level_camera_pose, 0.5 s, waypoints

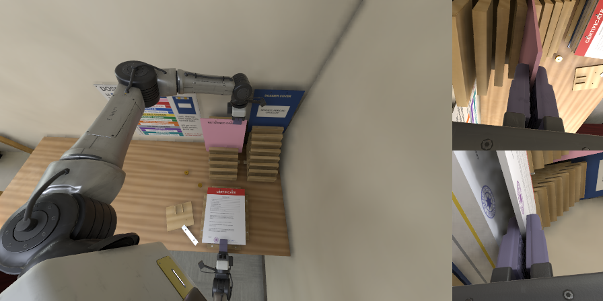R -12 875 -50, 5 4 100, 0 -100 4, 4. L 52 550 447, 0 100 -9, -4 -9 -100, 3. Base. Head 42 62. Camera 951, 0 88 47, 100 0 0
R497719238505504600500400504004 L513637362500600491496491400003 B500500500 E500500

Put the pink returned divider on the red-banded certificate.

R497718238505505600500400505000 L513634362500600493496493400000
